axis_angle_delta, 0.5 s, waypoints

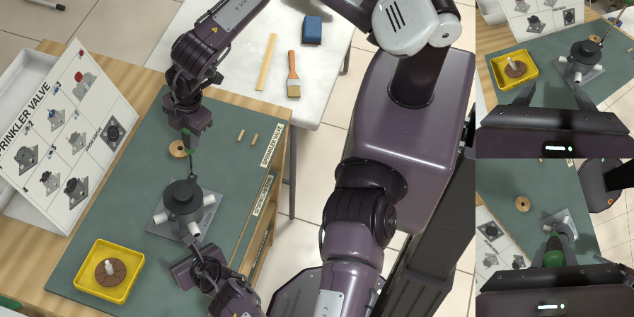R 495 -5 255, 1 4 -100, -93 36 0, 29. L 423 218 130, 63 -43 -65, -57 -82 0, 76. Base. Camera 91 801 1434, 19 -55 -81, -94 -35 1

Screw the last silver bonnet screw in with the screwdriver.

right position: -0.3 -0.1 0.1; rotation: 0.00 0.00 1.00 58.7; gripper: 0.0
left position: -0.1 0.0 0.0
base: 0.0 0.0 0.0
